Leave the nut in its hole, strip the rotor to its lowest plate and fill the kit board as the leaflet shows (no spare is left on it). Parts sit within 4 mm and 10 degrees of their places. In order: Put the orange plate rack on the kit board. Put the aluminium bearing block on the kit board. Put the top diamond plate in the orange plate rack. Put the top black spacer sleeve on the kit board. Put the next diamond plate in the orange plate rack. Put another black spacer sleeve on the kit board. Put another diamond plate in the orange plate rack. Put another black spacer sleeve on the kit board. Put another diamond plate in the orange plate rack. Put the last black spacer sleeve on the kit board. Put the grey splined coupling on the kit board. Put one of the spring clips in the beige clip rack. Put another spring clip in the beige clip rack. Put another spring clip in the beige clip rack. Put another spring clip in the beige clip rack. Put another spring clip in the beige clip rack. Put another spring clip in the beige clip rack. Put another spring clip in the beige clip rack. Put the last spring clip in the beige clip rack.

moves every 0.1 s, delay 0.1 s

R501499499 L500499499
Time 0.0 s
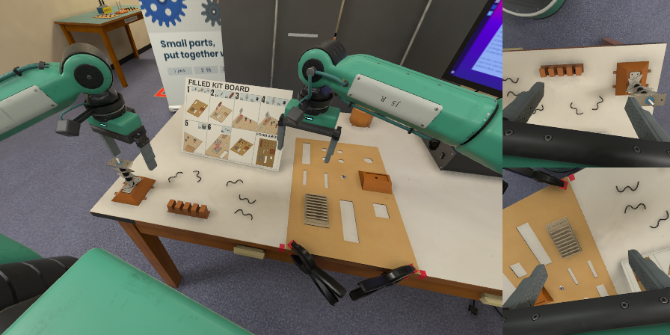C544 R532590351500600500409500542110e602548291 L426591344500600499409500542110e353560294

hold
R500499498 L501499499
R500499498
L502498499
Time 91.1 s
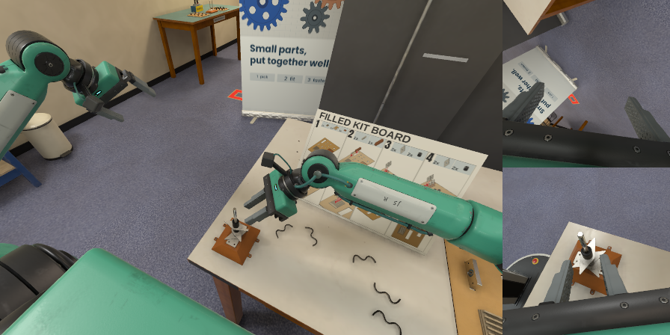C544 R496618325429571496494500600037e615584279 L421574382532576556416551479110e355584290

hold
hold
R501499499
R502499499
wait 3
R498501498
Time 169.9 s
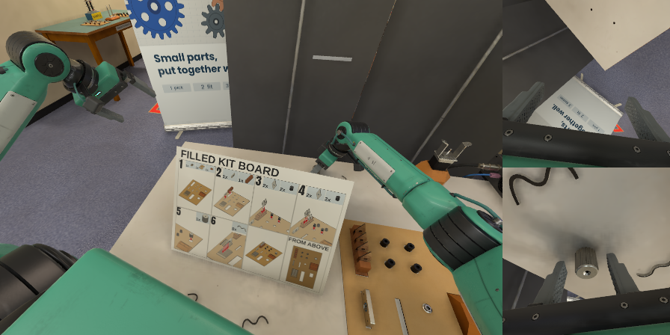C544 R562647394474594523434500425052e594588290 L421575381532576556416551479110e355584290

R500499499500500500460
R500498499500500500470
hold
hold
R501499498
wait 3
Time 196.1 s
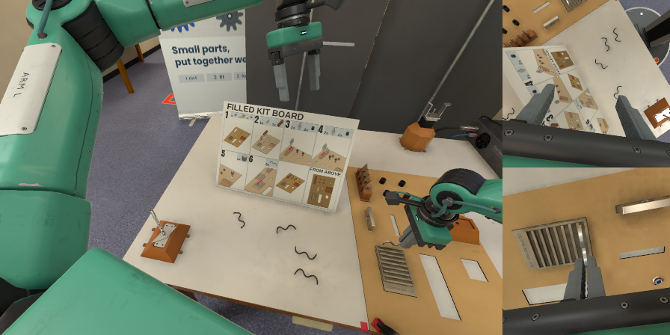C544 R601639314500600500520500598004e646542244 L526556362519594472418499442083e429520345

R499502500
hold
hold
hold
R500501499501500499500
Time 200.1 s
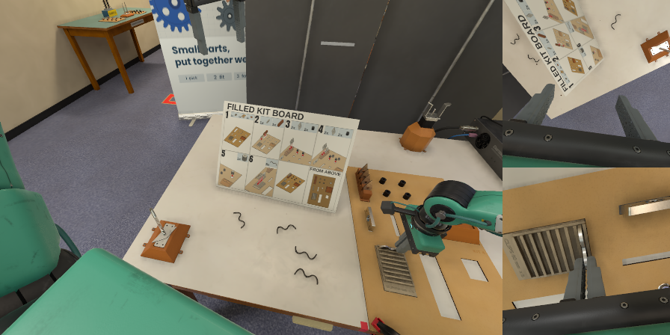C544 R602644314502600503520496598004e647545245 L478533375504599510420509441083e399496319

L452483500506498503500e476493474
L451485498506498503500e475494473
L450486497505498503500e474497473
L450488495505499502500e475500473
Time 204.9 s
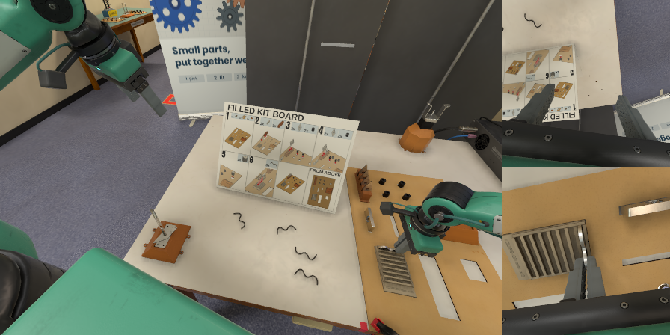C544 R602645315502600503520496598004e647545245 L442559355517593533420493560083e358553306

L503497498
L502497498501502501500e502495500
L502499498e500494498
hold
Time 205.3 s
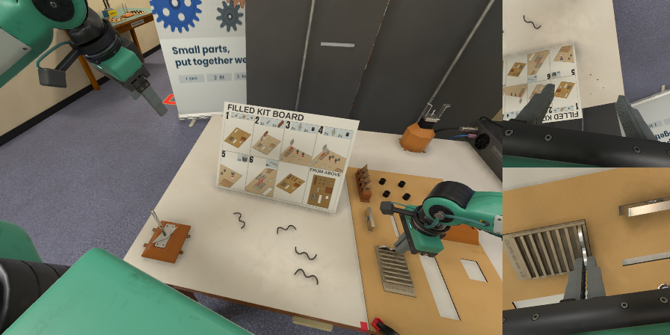C544 R602645314502600503520496598004e647545245 L443558355516593534422491562083e358551305

hold
hold
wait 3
L501498498
hold
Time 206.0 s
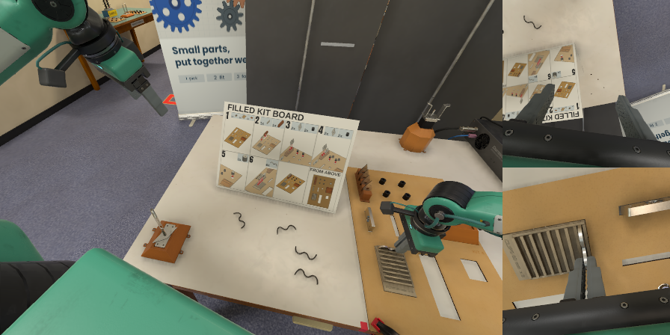C544 R602645315502600503520496598004e647545245 L443558355516593534422491562083e358551305

hold
hold
R500499499500500500510 L505499497500501498500
R500499499500500500505 L512499495499503494500
R500495499 L521499492497506489500
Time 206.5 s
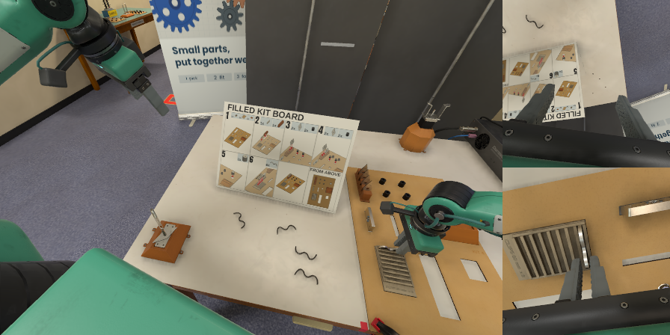C544 R602645315502600503520496598013e647545245 L446558354520592533423494563083e358551305

R500490499 L530499489496509486500
R500483499 L540500486496511485500
R501475499 L546503484496514487500
R503467497501499500500e502482488 L547513483495515495500
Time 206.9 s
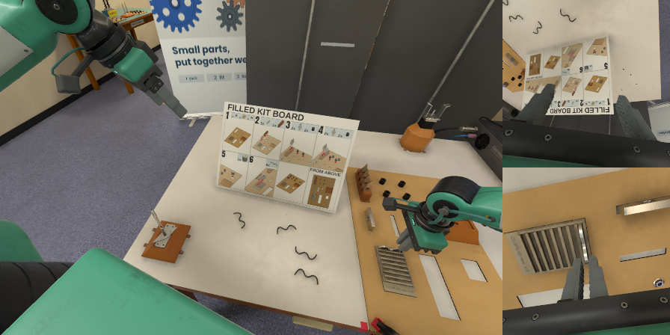C544 R602638315502600503520496598008e647542243 L461559349542588522434513574083e360551307

R507462495502498500500 L546523483495515504500e523485531
R516460490504496499500 L544535483495514515500e538478544
R526459483506494497500 L539542484495513523500e551475551
R537459474509492496500 L532548485495511526500e556481550
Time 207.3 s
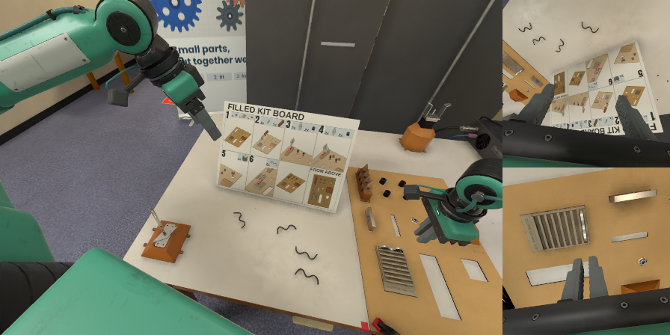C544 R608621311504599509514490599008e651534230 L479572343528596507449509585083e375542324

R546458469511490495516 L525549488495509524500e556488543
R551458465512489494500 L516549491496506518500
R552458464513489492500 L508548494498503511500
R553457464513489491500 L502549497499501505500
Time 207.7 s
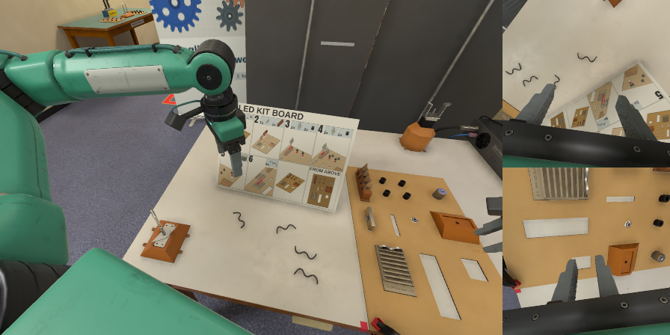C544 R628603297509596528497472596024e655539195 L486593339501600500456501590083e392541338

R553457464512489491500 L500548499
R553457464512489490500 L499549501500500500500e502517504
R554457464512489490500 L499549501
R552459465511490490500 L499548500
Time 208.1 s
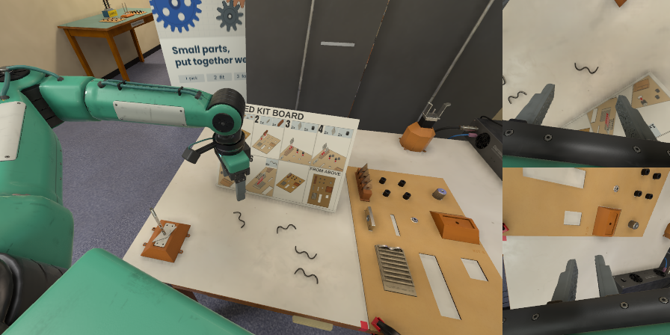C544 R651585282515587547477457587024e650556165 L487614340500600499456501590083e394549341

R548462468510491490500 L499548500
R540468474509493491500e487526477 L499549500
R530477481507495493500e491520487 L499546500
R518490488504497495500 L499540500
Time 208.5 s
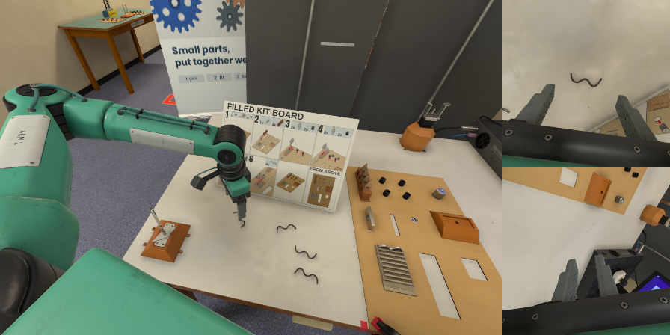C544 R668573271519578560462450578024e644568154 L486635340500600499456501590083e396558342

R508500493 L499532500
R502504497 L499522500
R500503499 L499512500
R499502500 L499505499
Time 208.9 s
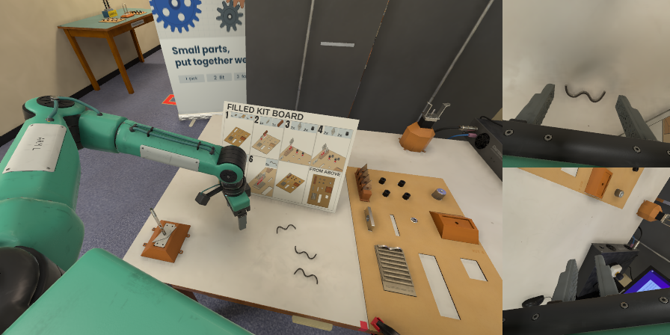C544 R670574269520577561460450577024e643571153 L486645340500600499456501590083e397563343

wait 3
L499499500
hold
R498499499 L498499501
R497499499
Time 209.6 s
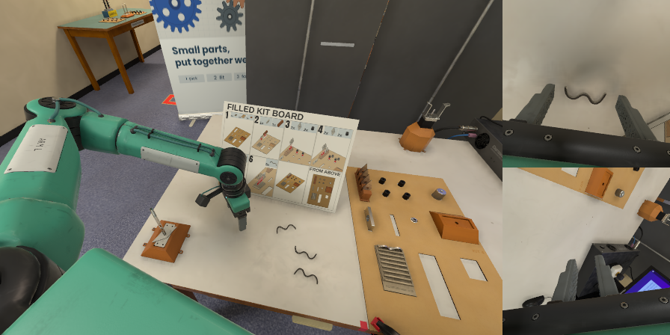C544 R670574269521577561461450577024e643571153 L486646340500600499456501590083e397563343

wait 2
L499500500
hold
L499503499
L500506499
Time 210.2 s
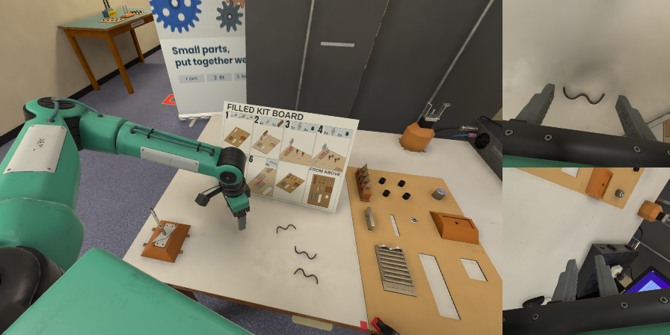C544 R670574269521577561461450577024e643571153 L486646340500600499456501590083e397563343

L500509499
L500510499e505503502
L500509499e504502502
L500506499e504500502
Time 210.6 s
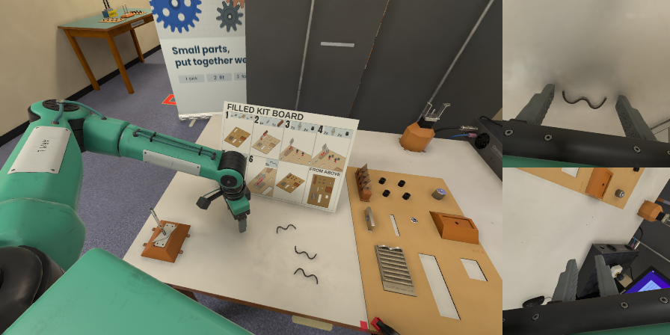C544 R670574269521577561461450577024e643571152 L486650340500600499456501590083e398565343

L499503499e502500501
Le501502500
hold
L499501499500500500476
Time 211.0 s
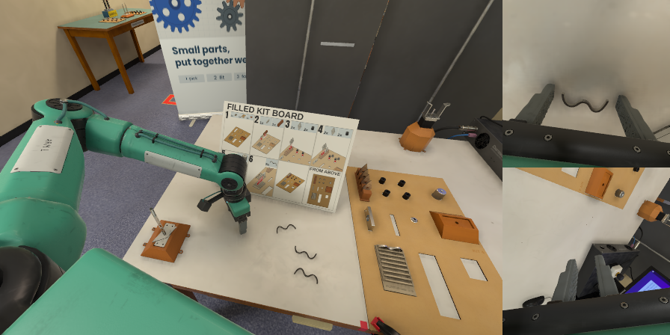C544 R670574269521577561461450577024e643571153 L487651340500600500456500590083e399565343

hold
L499501500
hold
hold
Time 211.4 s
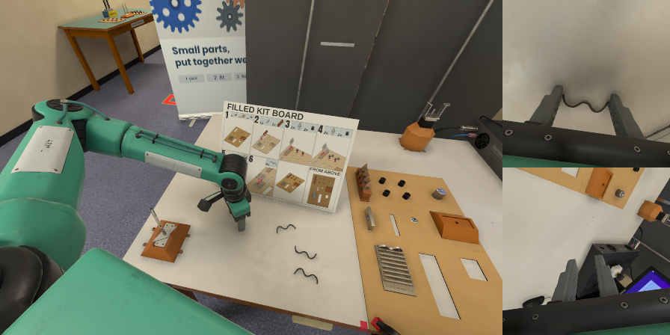C544 R670574269521577561461450577024e643571153 L487651340500600500456500590062e399565344

R499498500 L499501500500500500496
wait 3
R493499502500499500500 L499496500
R485499506500498502500 L500490500500501499500
R474499511500497503500 L505479498499504498500
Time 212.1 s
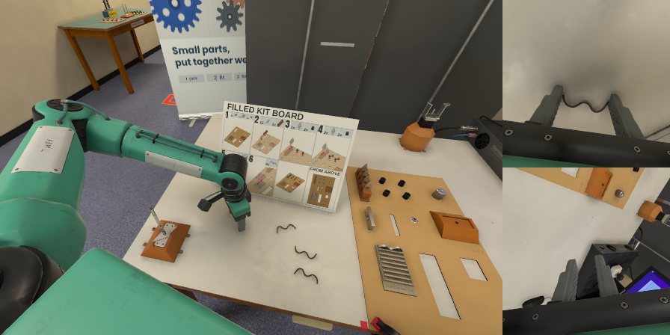C544 R668574270520577561460449577024e644570153 L487650340500600499456500590062e398564343

R463499515500495505500 L514470495497508497500
R451499520500493507500 L528461491494516495500
R444499525501493508500 L542456487492524492500e525484512
R439499527500492508500 L556456483490530488500e534488515
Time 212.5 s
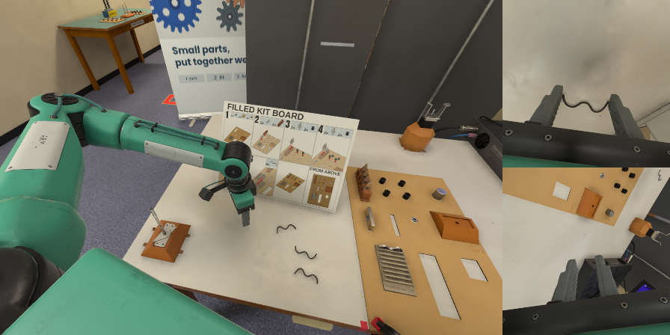C544 R652574278509578562459446573024e647563158 L495637337505600493473508596062e404559346

R438499527500491509500 L564461480489534484500e541497515
R437502527501491509500 L568470479490535481500e544507514
R437506527501492509500 L569479479491533479500e545514512
R436512527500492509500e510468535 L569488478492532477500
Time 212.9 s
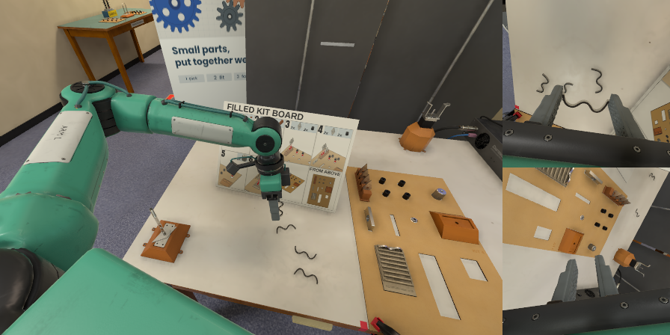C544 R626575289492578562457441568024e651553169 L522622329519594472524523594062e422559352

R437519527500491509500e509466538 L569494479493530476500
R437528527501491509500e508470543 L567497480494527475500
R438536526501492509500e506476552 L563499481495524475500
R439539525501492509500e505480557 L554499484497519478500
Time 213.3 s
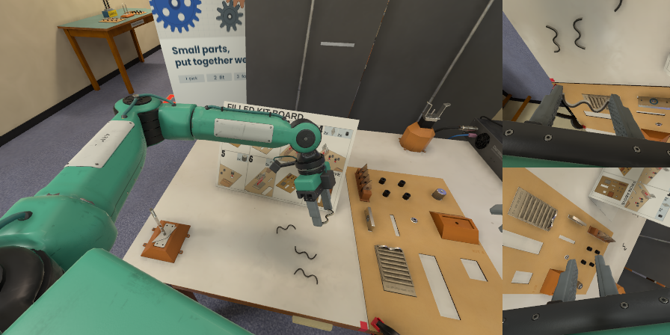C544 R600585301475576560457435563024e654540187 L551619321533581452568516572062e443572353

R444540523501493508500e502487561 L541501488498513483500
R454540518501494507500e501497554 L525504493499508489500
R465539514501495505500e500505546 L512508496499504494500
R479534508501497503500e500510532 L504508498
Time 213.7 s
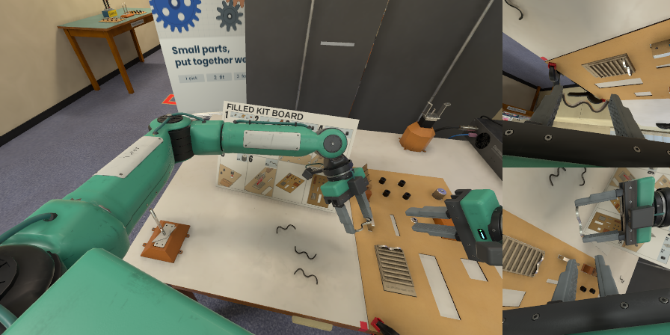C544 R580602310462572558459431559024e655538209 L567620316539572442582502558062e452580351

R489528503e501511519 L500506499500500499500
R496518501
R498511500
hold
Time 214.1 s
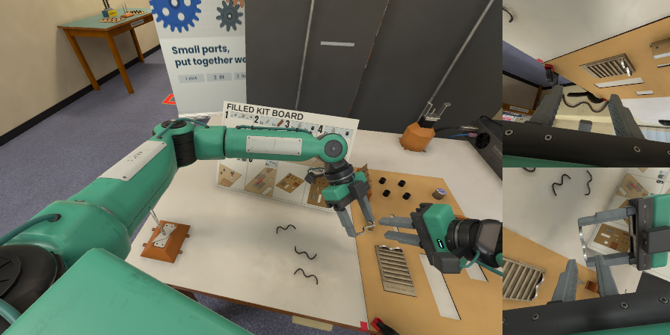C544 R576612312459571557459429558024e655542214 L568623316540571442582501557062e452581351

hold
L499500499
hold
hold
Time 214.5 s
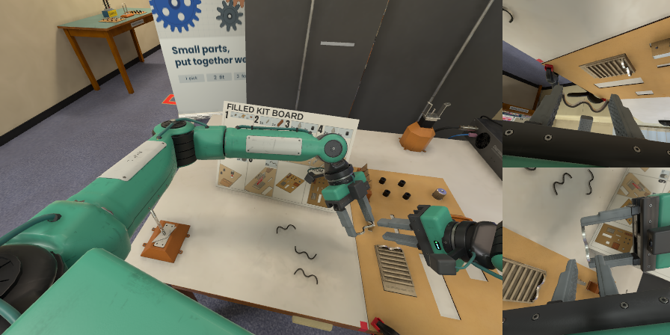C544 R576613312459571558459429558024e655542214 L568623316540571442582501558062e452581350

hold
R498501502
R498503505500499501500
R498505507
R497506509
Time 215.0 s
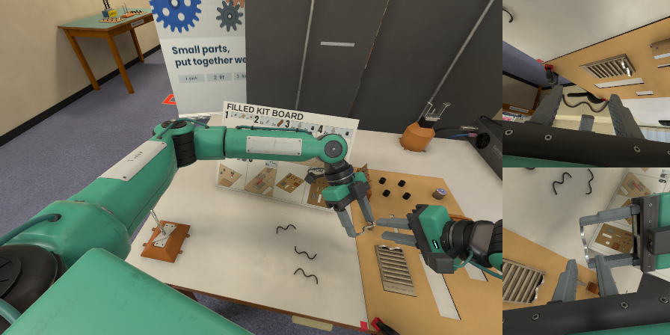C544 R575614313458571557459429557024e655542216 L568623316540571442582501558062e452581351

R495507508
R495507506
R496505504
R496503503
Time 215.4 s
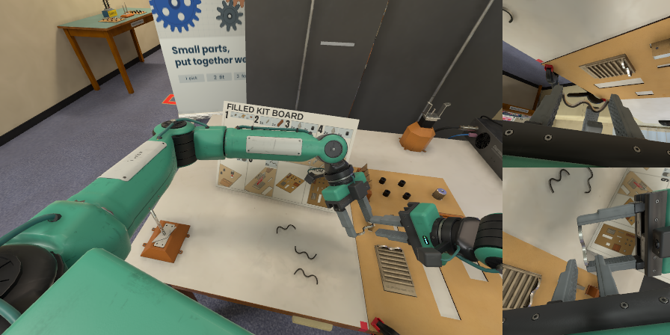C544 R574618316458571557459429557024e654544221 L568623316540571442582501558062e452581350

hold
hold
hold
R499499499500500500476
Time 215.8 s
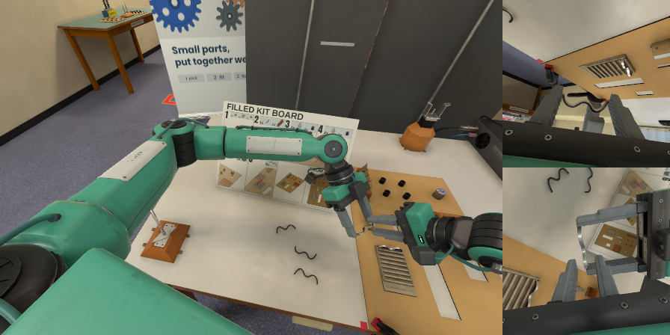C544 R574618317458571557459429557024e654544222 L568623316540571442582501558062e452581350

hold
hold
hold
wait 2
L499499500500500500521
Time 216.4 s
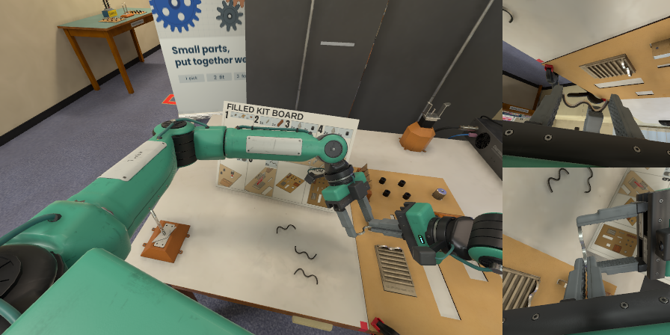C544 R574618317458571557459429557004e654544222 L568623316540571442582501557062e452581350

hold
hold
hold
R500497498 L498497501
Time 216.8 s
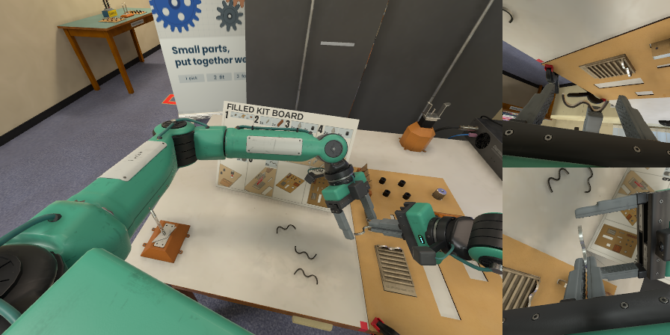C544 R574618317458571557459429557004e654544222 L568623316540571442582501557083e452581350

R502494495 L496493503
R505490492499500500500e502500488 L491489507501500500500
R508487489497501500500e503500483 L487487510503501500500
R511489490492505499500 L481489512507502501500
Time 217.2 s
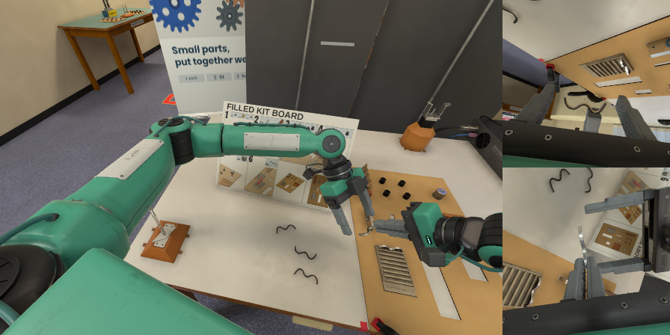C544 R576615314458572556460430559004e655544216 L565619319540572443582500557083e450579351

R514495494487509499500 L475495511512504503500
R517500498481514498500 L467501510518507506500
R521504499475518497500 L458505511523510509500
R524507499472522495500 L452508513526512510500
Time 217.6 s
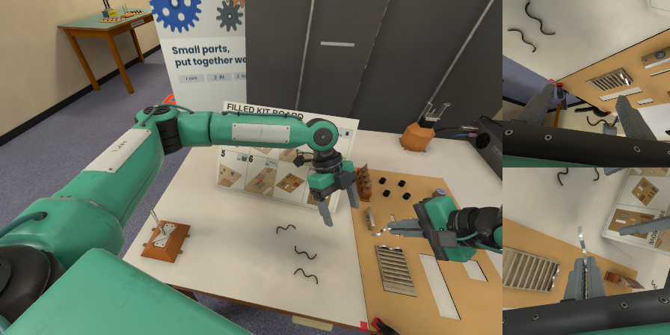C544 R584615313469585542472450582004e654539219 L552619324529587459587494548083e443570353

R526511498472525493500e488479534 L449512513527514512500e485471502
R526516498474526492500e486480536 L452517513525513513500e489476502
R526521498477525490500e487494537 L458522512522512512500e493484500
R522524498481521490500e490508534 L467526509516509510500
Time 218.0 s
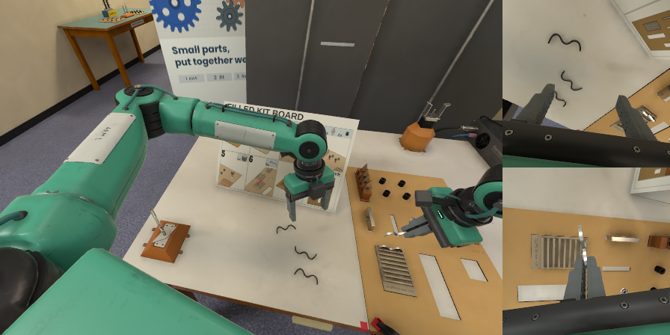C544 R596621312489598514502486599004e649532232 L533626329509599489596495529083e437560354

R516525498486517491500e492511529 L477526506511507507500
R510525499491511494500e493509523 L487526503507504505500
R505525499496505497500e495510517 L494526500
R502523499499502499500 L498524499
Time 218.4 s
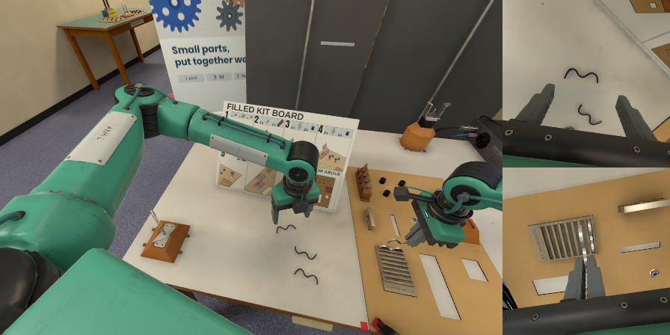C544 R601632312499600500519500598004e646536241 L526638331501600500598499522083e438562353

R500519499 L500519499
R499513499e502516503 L499514499
R499508499e503517500 L499509499
R500504499e502512500 L499504499
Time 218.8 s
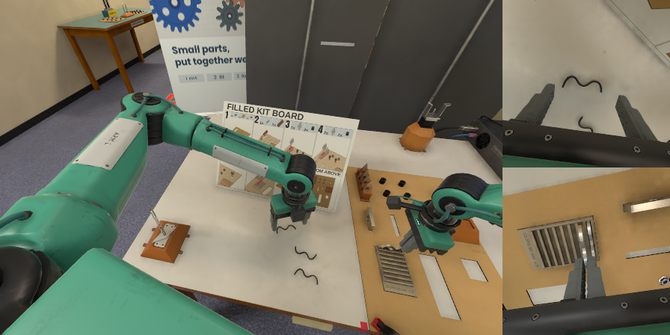C544 R601639312500600500520500598004e647542242 L526644331501600500598499522083e438566353

Re501506500
hold
hold
L500499500
R499500499501500499500 L499501499
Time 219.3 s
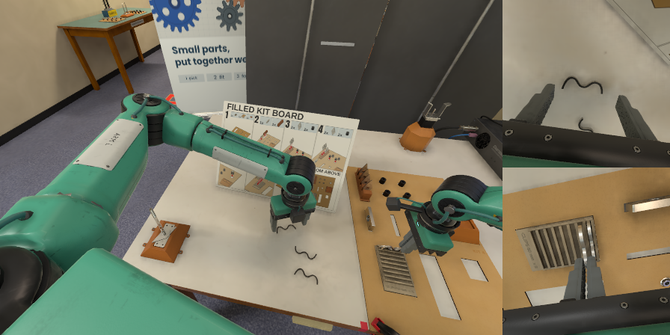C544 R601639312500600500520500598004e647543242 L526645331501600500598499522083e438566353

R499502499502500499500 L498503498500499500500
R498503499503499498500 L497505497
R498503499503499498500 L497508497500498500500
R499503499 L497510497
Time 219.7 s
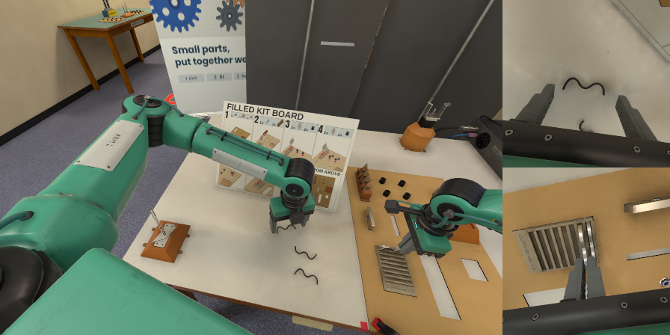C544 R600640312502600504519496598004e648543242 L525647330500600500597499524083e438568353

R499503499501500500500 L497510498
R500503500501500500500 L498507499
R500504499 L499505499
R499504499 L500503499
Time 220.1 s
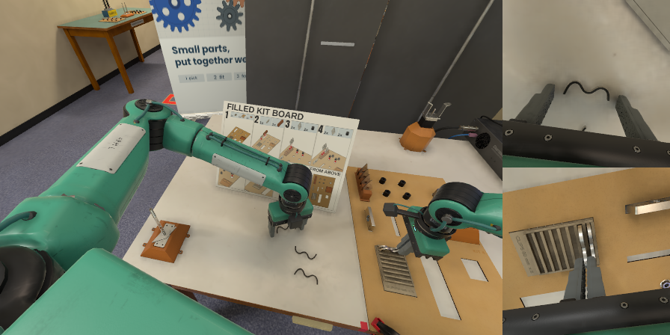C544 R601642312502600505519495598004e648544242 L525651330500600500597500524083e438570353

R499503499
hold
hold
L499500500500499499475
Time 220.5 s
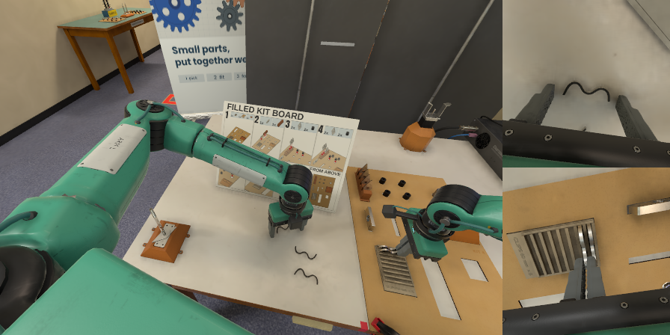C544 R601643312502600505519495598004e648545242 L525651330500600500597500524084e438570353

hold
L500500500
hold
hold
L501500500500500499496
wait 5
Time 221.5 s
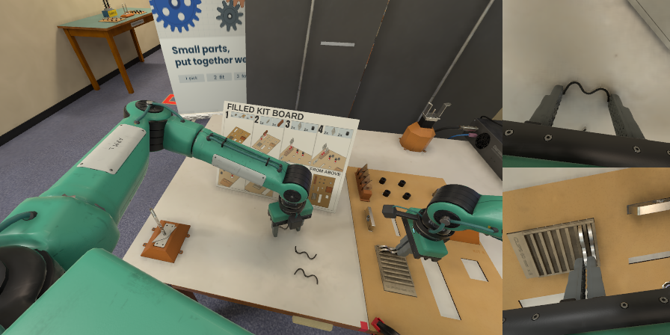C544 R601643312502600505519495598004e648545242 L525651330500600500597500525062e438570353

R500500500 L500500499
hold
R500499499
hold
hold
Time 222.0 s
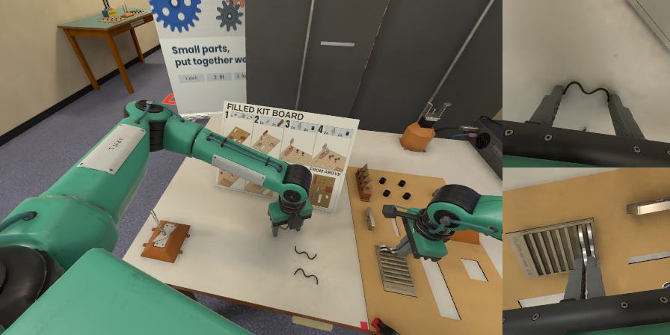C544 R601643312502600505519495598004e648545242 L525651330500600500597500525062e438570353

L500495499
L501489499501501499500
R500499499 L503478499501504497500
L506469497501508495500
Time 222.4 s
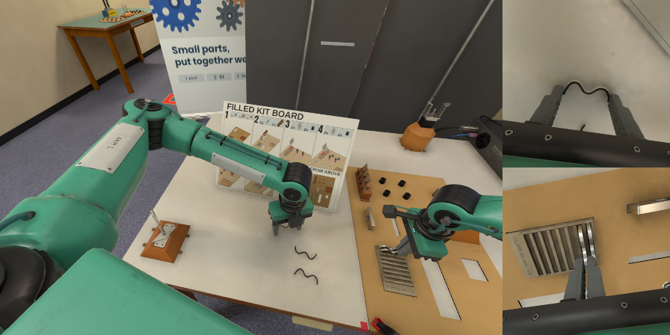C544 R601643311502600505519495598004e648545242 L525646330502600501597497522062e437568353

L513460495502515490500e492482501
R499499499500500500510 L520455492504522485500e492481500
R500499499500500500505 L526459490507528480500e488485500
L529467489511532478500e490496499
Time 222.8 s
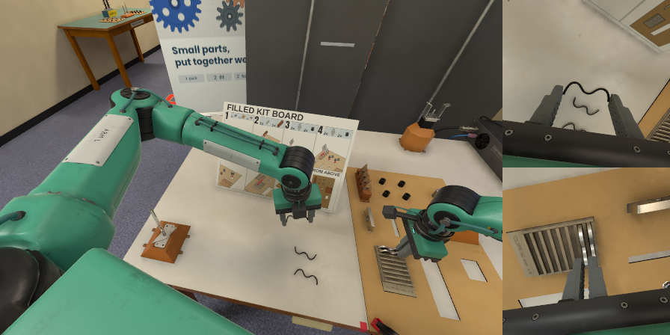C544 R601644312502600505519495598011e648545242 L533630327523597503597477492062e433561353

R499496499 L531477489515533477500e491504499
R499489500 L532484489517533476500
R499482499 L531492488520531476500
R498474499500502500500 L531495488523529476500
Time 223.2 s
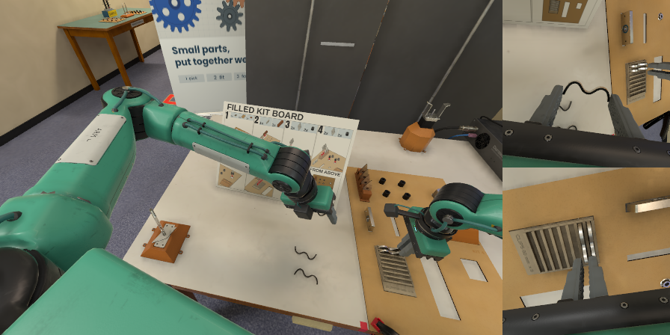C544 R601640311502600505519495598008e648543241 L547623323556583506570457443062e430564353

R494466499500507502500 L531496488526527477500
R488461499499514505500e499484494 L530496488528525477500
R481459499497523508500e498482496 L529495488530522478500
R473458499496532510516 L527496488530519478500
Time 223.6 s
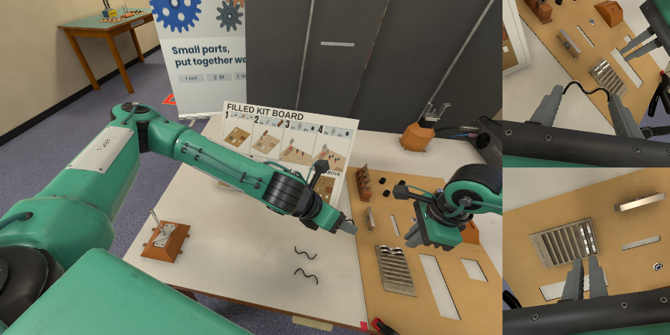C544 R596624311496600504538498592008e648536238 L560620318582557508529472409062e431574352

R467462498493540512500 L522496490526514482500
R463467498491545513500 L516499492521510486500
R464476498489545513500e494492508 L510503495514506491500
R465483498487542512500e494494510 L505508497507503495500
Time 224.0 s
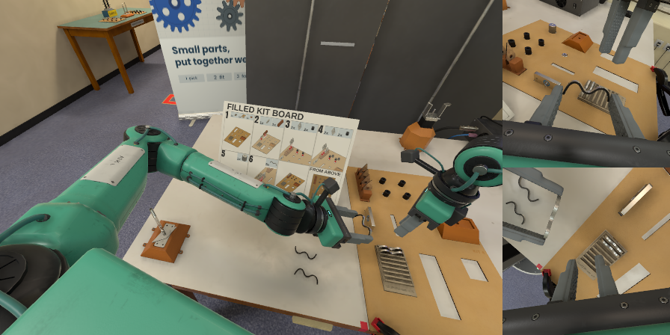C544 R582611311479598500583518552024e646532239 L568620315593536508510498401062e433587349

R471492499488535510500e495497510 L502508499503501498500
R477499499490526507500 L500506500501500499500
R486504499494517505500
R493507499497509503500
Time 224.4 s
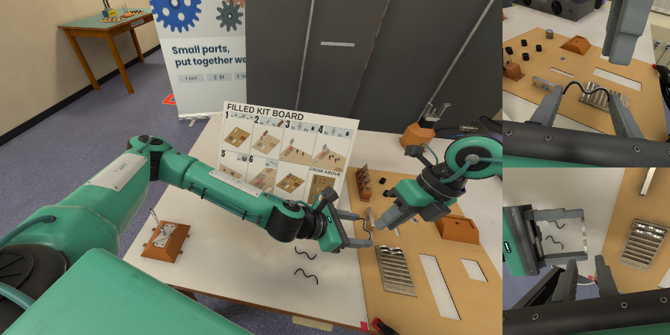C544 R573610311467594497594533512024e645531242 L568623315594534508509500400062e433591347

R497507499
R499506499
hold
hold
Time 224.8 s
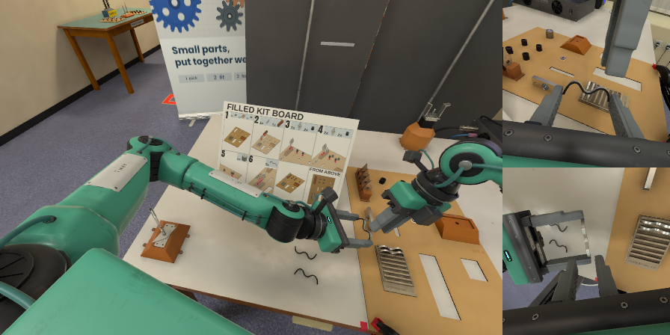C544 R572612311466594497594534509024e645533242 L568623315594534508509500400062e433591347

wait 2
R499502500
R498505501501501501500
R498507502
R498508502501500501500
